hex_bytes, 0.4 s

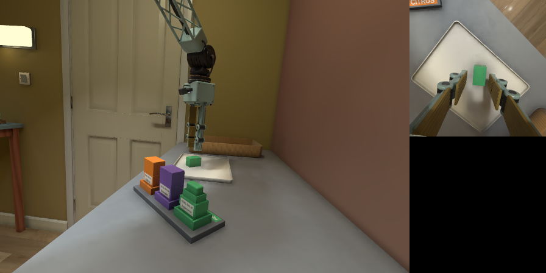R -30 150 775, -1 100 -2, -49 1 87, 51. Base. Camera 252, 1 15 99, 100 -8 0

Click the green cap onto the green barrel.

7E28298CE80380478BB51800800800
